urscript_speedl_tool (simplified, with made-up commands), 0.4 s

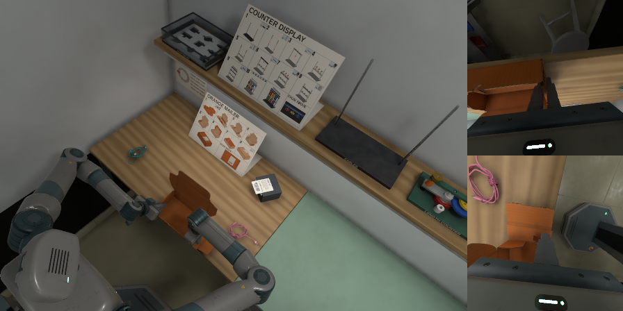R -13 1422 488, 0 100 0, -61 0 -79, 0. L -201 1457 681, 39 77 50, -79 0 61, 8. Base. Camera 2308, 9 82 57, 99 -11 0

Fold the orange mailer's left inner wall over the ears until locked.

right: speedl(in_tool([-0.063, -0.037, 0.042, 0.00, 0.00, 0.00]), a=5)
right: rq_move(255)
left: speedl(in_tool([0.000, 0.000, 0.000, 0.00, 0.00, 0.00]), a=5)
left: rq_move(246)
set_base([0.000, 0.000, 0.000])
